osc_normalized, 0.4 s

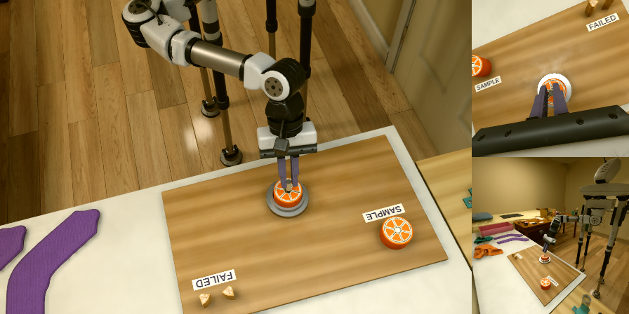R 737 -199 106, 43 -14 -89, -29 -96 1, 11. Camera 1145 -407 963, -50 13 -85, 37 92 -8

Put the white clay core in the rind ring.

[0.002, 0.001, -0.031, 0.000, 0.000, 0.000, 0.82]
